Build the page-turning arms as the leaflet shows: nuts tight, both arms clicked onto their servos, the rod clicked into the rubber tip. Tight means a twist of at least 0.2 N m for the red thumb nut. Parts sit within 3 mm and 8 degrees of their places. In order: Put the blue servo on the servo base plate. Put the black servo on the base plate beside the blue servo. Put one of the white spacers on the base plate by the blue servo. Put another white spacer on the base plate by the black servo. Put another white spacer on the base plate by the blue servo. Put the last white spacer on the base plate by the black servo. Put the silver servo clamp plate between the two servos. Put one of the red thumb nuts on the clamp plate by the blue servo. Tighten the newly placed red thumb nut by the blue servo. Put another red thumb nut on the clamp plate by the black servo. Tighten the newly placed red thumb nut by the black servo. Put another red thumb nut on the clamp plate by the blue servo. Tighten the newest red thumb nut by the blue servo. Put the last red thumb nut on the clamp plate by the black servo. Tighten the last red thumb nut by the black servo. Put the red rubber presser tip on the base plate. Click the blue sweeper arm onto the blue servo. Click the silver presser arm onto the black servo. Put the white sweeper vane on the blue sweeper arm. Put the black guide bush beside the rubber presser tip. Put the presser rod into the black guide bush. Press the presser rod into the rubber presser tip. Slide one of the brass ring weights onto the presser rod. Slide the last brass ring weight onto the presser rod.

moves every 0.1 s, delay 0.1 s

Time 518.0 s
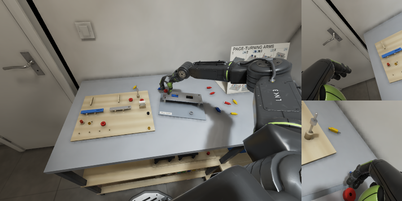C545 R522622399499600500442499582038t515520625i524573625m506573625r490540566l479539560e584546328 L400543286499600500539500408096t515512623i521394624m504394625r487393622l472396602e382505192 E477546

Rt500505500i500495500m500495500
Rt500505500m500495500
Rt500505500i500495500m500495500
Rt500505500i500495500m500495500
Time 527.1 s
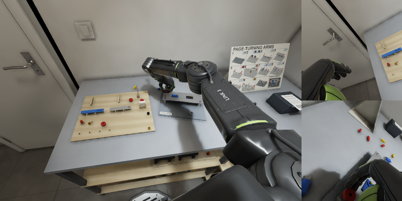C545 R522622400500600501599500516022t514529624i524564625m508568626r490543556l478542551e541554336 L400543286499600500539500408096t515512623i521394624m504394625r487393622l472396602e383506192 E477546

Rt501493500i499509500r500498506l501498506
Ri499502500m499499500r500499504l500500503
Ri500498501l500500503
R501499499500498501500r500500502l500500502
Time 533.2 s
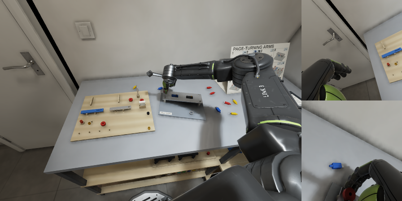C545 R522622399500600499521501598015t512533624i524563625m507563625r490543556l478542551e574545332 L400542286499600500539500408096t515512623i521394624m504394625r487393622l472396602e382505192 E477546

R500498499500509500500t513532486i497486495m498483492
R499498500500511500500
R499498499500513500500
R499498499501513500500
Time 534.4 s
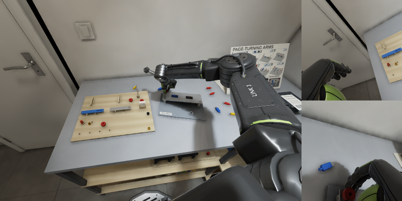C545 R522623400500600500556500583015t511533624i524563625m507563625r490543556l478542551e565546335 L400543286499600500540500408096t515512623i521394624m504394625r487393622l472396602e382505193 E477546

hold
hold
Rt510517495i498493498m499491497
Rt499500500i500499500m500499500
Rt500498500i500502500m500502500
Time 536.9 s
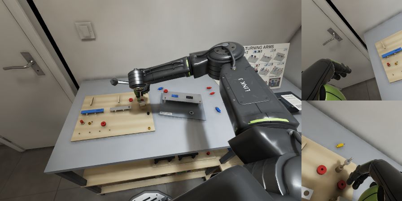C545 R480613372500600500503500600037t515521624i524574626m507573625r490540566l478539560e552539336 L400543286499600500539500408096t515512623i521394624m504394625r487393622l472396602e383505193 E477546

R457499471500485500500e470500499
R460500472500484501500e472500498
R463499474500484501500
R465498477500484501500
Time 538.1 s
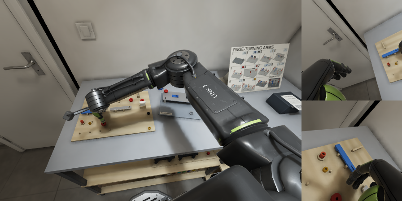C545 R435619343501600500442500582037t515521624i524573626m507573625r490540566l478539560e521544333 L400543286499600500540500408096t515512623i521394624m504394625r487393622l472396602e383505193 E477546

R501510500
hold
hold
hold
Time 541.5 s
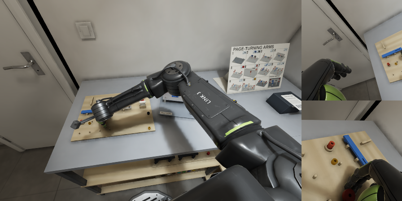C545 R435630343500600500442500582018t515528624i524561625m507561625r490540561l479539555e520552332 L400543286499600500539500408096t515512623i521394624m504394625r487393622l472396602e383505193 E477546

hold
R501497500r500501497l500501498
R501493500
R501486500
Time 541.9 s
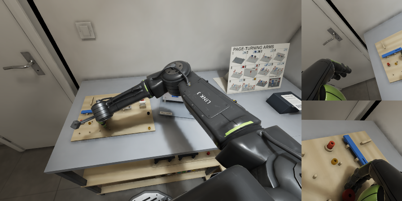C545 R435630343500600500442500582018t515528624i524561625m507561625r490541558l479540553e520552332 L400543286499600500539500408096t515512623i521394624m504394625r487393622l472396602e383505193 E477546

R501481499r499501499l500501499
R502478500
R503478500
R507480502r500502499l500501499
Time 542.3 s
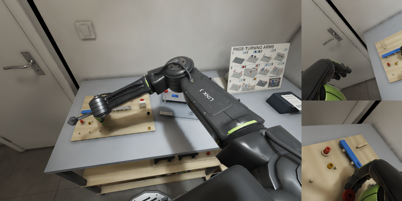C545 R435623343500600500442500582018t515528624i524561625m507561625r490542556l478541551e521548333 L400543286499600500539500408096t515512623i521394624m504394625r487393622l472396602e383505193 E477546

R513483504e511486503
R520486506500498500500
R527490509500496500500
R535494512500495500500
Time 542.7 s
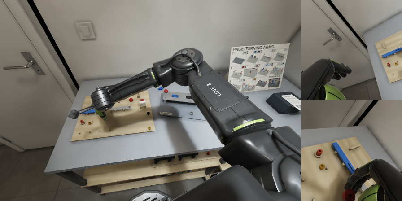C545 R440616345500600500441499581018t515528624i524561625m507561625r490543556l478542551e527542334 L400543286499600500540500408096t515512623i521394624m504394625r487393622l472396602e383505193 E477546

R542497514500495500500e541493505
R545499515499495500500
R545498515499494500500
R546498515500494500500
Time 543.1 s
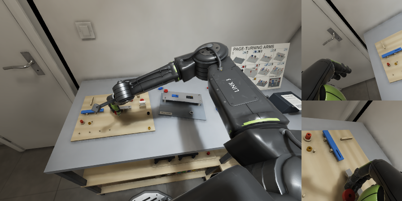C545 R457614351499600500435499576018t515528624i524561625m507561625r490543556l478542551e545539336 L400543286499600500539500408096t515512623i521394624m504394625r487393622l472396602e383505193 E477546

R546499516500495500500e546494494
R548499517500495500500
R549499517500494500500
R550499517500494499500
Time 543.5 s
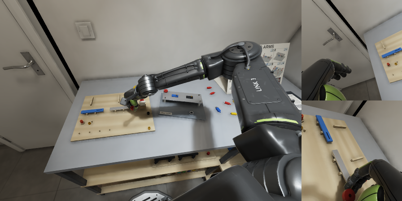C545 R477614358499600500429499571018t515528624i524561625m507561625r490543556l478542551e566538334 L400543286499600500539500408096t515512623i521394624m504394625r487393622l472396602e383505193 E477546

R551499517500495499500e539495484
R550498517500495500500e538499482
R549499517500495500500e539509480
R549499517500494500500e534509480
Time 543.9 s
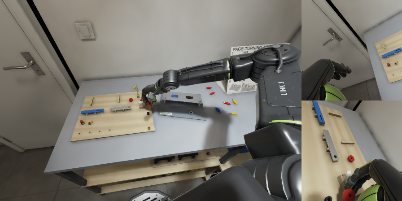C545 R498614366499600500423499564018t515528624i524561625m507561625r490543556l478542551e584538327 L400543286499600500540500408096t515512623i521394624m504394625r487393622l472396602e382505193 E477546

R549499517500494500500
R549499517500494500500
R550499516500494499500
R549498516500494499500
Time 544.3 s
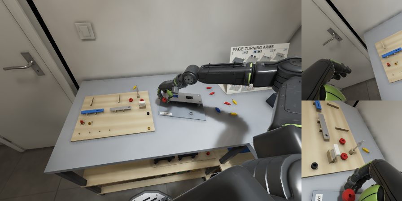C545 R519615374499600500418499558018t515528624i524561625m507561625r490543556l478542551e597542318 L400543286499600500539500408096t515512623i521394624m504394625r487393622l472396602e382505193 E477546

R548499516500494499500
R547499516500494500500
R546499515500495500500
R545498515500495500500e502502496
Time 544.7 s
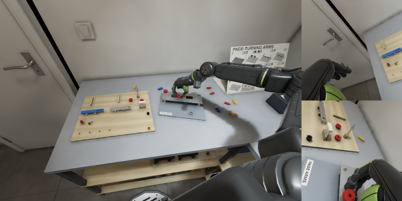C545 R541615381499600500414499551018t515528624i524561625m507561625r490543556l478542551e604546312 L400543286499600500539500408096t515512623i521394624m504394625r487393622l472396602e382505193 E477546

R544498515500494499500
R544498516501494499500
R544500515500494500500
R539504513500495500500
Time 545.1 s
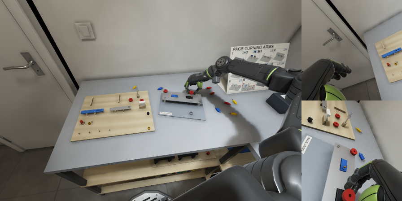C545 R561614388499600500410499544018t515528624i524561625m507561625r490543556l478542551e605547312 L400543286499600500539500408096t515512623i521394624m504394625r487393622l472396602e382505193 E477546

R530509510500496499500
R516510505
R505508501
R500504499
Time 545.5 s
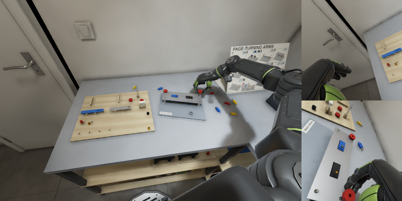C545 R574618393499600500408499538018t515528624i524561625m507561625r490543556l478542551e601550315 L400543286499600500540500408096t515512623i521394624m504394625r487393622l472396602e382505192 E477546

hold
hold
hold
R500499499
hold
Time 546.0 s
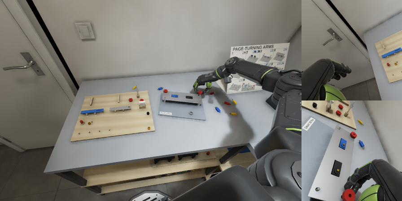C545 R574619393500600500408500538018t515528624i524561625m507561625r490543556l478542551e600551316 L400543286499600500539500408096t515512623i521394624m504394625r487393622l472396602e382505193 E477546

R499499498
R499500498501500500500
R499500498
R499500498501500501500
R499500498
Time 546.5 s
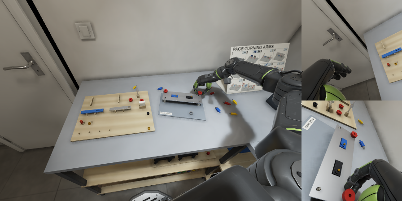C545 R574620393500600501408500538018t515528624i524561625m507561625r490543556l478542551e601551315 L400543286499600500539500408096t515512623i521394624m504394625r487393622l472396602e382505193 E477546

R499499498501500500500
hold
hold
Rt502512497m499494497
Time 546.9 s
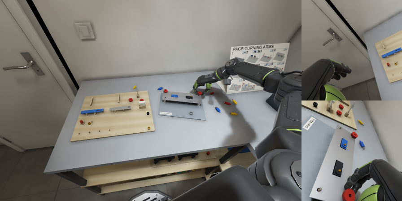C545 R573620392499600502408499538018t515528624i524561625m507561625r490543556l478542551e602551315 L400543286499600500539500408096t515512623i521394624m504394625r487393622l472396602e382505193 E477546

hold
hold
R498498499t501511498i499495499m500496499
Rt501509498i499496499m500497499
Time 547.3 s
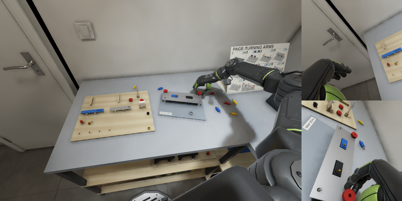C545 R573620392499600502408499538018t516528624i524561625m506561625r490543556l478542551e602551315 L400543286499600500539500408096t515512623i521394624m504394625r487393622l472396602e382505193 E477546

hold
Rm500496498
Rl501500501
hold
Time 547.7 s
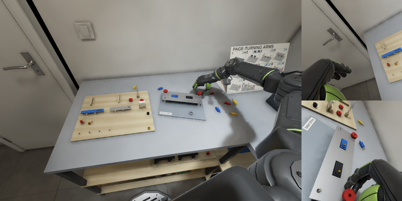C545 R573620392499600502408499538018t516528624i524562626m506561625r490543556l478542551e602551315 L400543286499600500539500408096t515512623i521394624m504394625r487393622l472396602e382505193 E477546

R500499499498500500500
R501500499497500501500
hold
R500500500499500500500
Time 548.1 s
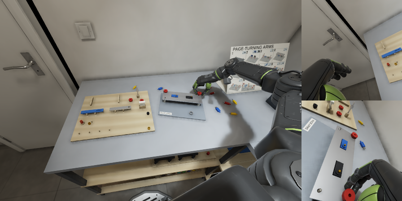C545 R573620392498600499408499538018t516528624i524562626m506561625r490544556l478542551e600552316 L400543286499600500540500408096t515512623i521394624m504394625r487393622l472396602e382505193 E477546

R500500499
R500500499
R500501499t500509498r500499500
R500501499
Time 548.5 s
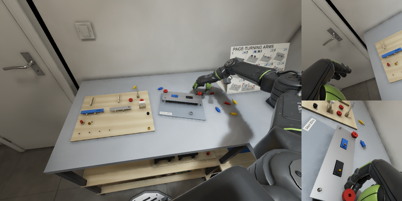C545 R573621393498600498408499538018t516528624i524562626m506561625r490544556l478542551e600552316 L400543286499600500539500408096t515512623i521394624m504394625r487393622l472396602e382505193 E477546

R499500499500504500500e502496499
R499499498501507500500
R500499498501511500500
R500499499500513500500
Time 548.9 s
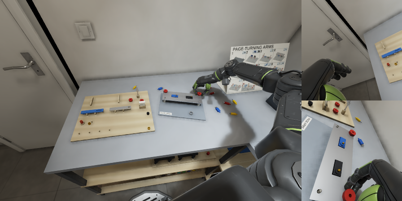C545 R573622393498600499412499548018t515528624i524561625m506562625r490543556l478542551e602551314 L400543286499600500540500408096t515512623i521394624m504394625r487393622l472396602e382505193 E477546

R500499499500514500500
R500499499500514500500
R500499499500512500500t502510498
R500499499500509500500i499495499r500501500
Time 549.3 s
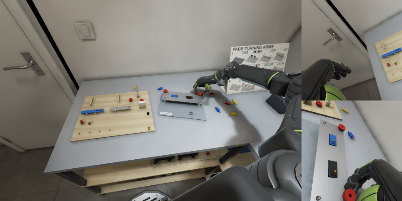C545 R573622393498600499422499563018t514528624i524561625m506562625r490543556l478542551e605550311 L400543286499600500539500408096t515512623i521394624m504394625r487393622l472396602e382505193 E477546

R500499499500505500500
R500499499500502500500t502510497m500495498l500500499
hold
hold
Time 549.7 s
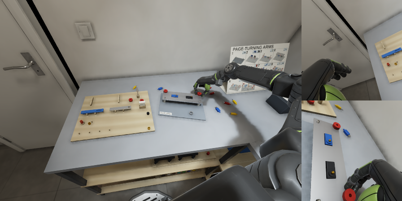C545 R573622393498600499426499568018t515528624i524561626m507562625r490543556l478542551e606549310 L400543286499600500539500408096t515512623i521394624m504394625r487393622l472396602e382505193 E477546

Rt501505499i500497499m500497499
Rt500500501i500499500m499500500l500500501
Rt500498500i500502500m500502500
Rt500496500i500505500m500504500
Rt500490500i500512500m500511500r500499502l500500501
Rt501492500i499512499m500511500r500497504l501497503
Rt501496500i499508500m500507500r500499504l501499503
Ri500502500r500497504l501498506
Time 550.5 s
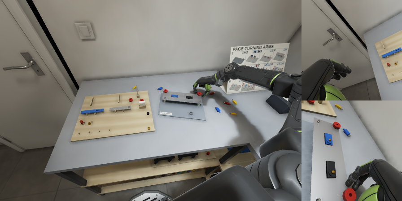C545 R573622393498600499426499568037t514519625i524572626m506572625r490542558l478541552e606549310 L400543286499600500539500408096t515512623i521394624m504394625r487393622l472396602e382505193 E477546

Rt500501500r500498504
Rl500499504
Rr500500502
Rr500500502
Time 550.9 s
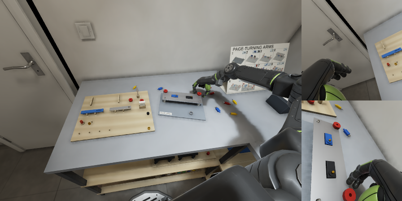C545 R573622393498600499426499568039t515519625i524574626m506574625r490539564l478539559e606549310 L400543286499600500539500408096t515512623i521394624m504394625r487393622l472396602e382505193 E477546

hold
Rr500501502l501500501
hold
R496498502501500499500
R490498507
R487498506501500499500
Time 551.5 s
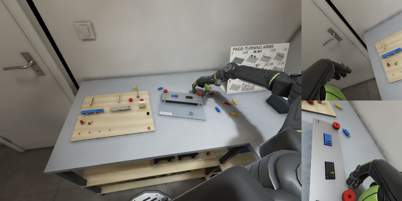C545 R572621394498600499426499568039t515519625i524574626m506574625r490540566l479539560e606549310 L400543286499600500539500408096t515512623i521394624m504394625r487393622l472396602e382505193 E477546

R488498500501500499500
R487498498t501506500
R486498501t501508499
R487498505t501510499
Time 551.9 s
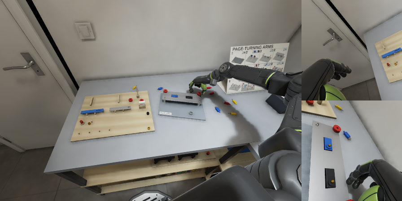C545 R568622394500600500426500568046t515513625i524574626m506574625r490540566l479539560e604549312 L400543286499600500539500408096t515512623i521394624m504394625r487393622l472396602e382505193 E477546

R490498509t500512499
R495498512t498512499
R500498513t496509499
R507499510t495505499e492499509
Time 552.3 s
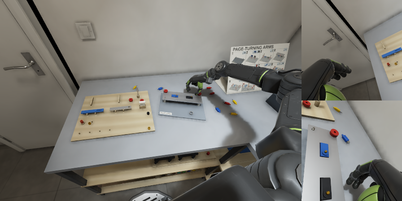C545 R565621398499600500426499568035t518524624i524574626m506574625r490540566l479539560e602549315 L400543286499600500540500408096t515512623i521394624m504394625r487393622l472396602e382505193 E477546

R509499506t498498500
R511498502t499494501
R511499497t500493501
R511500493t500492501
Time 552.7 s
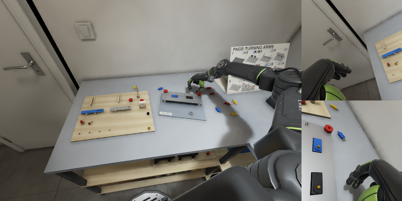C545 R569621401499600500426499568031t515528623i524574626m506574625r490540566l479539560e600549316 L400543286499600500540500408096t515512623i521394624m504394625r487393622l472396602e382505192 E477546

R509500489t500489501
R506500486t501486502
R502501484t504484502
R496501484t507483502
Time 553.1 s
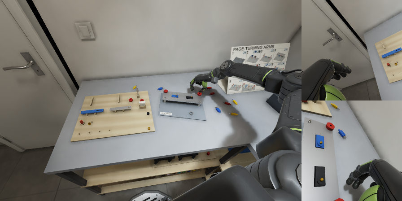C545 R571621397500600501426499568037t507522624i524574626m506574625r490540566l479539560e603549312 L400543286499600500539500408096t515512623i521394624m504394625r487393622l472396602e382506192 E477546

R489500487t511488501
R486498494t510496500
R487498500t502504500
R489499505t499508500
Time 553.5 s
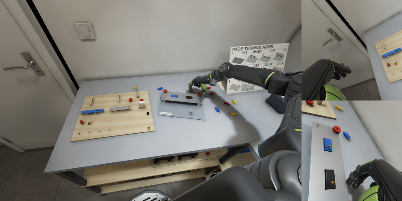C545 R567621395499600500426499568048t518511625i524574626m506574625r490540566l479539560e604549312 L400543286499600500539500408096t515512623i521394624m504394625r487393622l472396602e382506193 E477546

R493500508t497508500
R497499510t496510500
R501499512t495510499
R506499511t492508499
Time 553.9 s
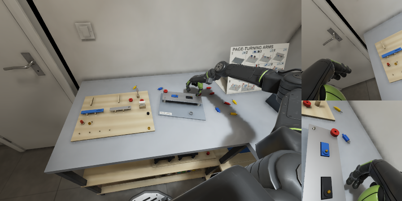C545 R564622399499600500427499568039t521520625i524574626m506574625r490540566l479539560e601549316 L400543286499600500540500408096t515512623i521394624m504394625r487393622l472396602e382505193 E477546

R511499508t491504499
R513500504t492500500
R514500498t494497500
R512499493t497495500
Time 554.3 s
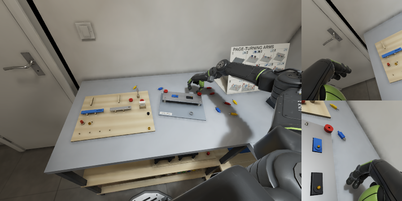C545 R568622401499600500426500568033t512526624i524574626m506574625r490540566l479539560e600550317 L400543286499600500539500408096t515512623i521394624m504394625r487393622l472396602e382505192 E477546

R508499489t500493501
R504499487t502491501
R499499486t504491502
R495499488t506492501
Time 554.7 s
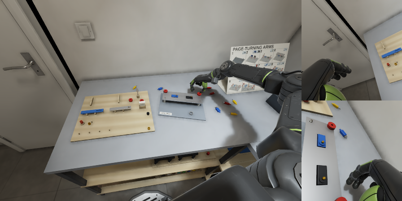C545 R571622397500600501426499568039t507520624i524574626m506574625r490540566l479539560e604550312 L400543286499600500539500408096t515512623i521394624m504394625r487393622l472396602e382505192 E477546

R490499490t509496501
R487499494t510500501
R485498500t509504500e497496504
R486498505t507507500
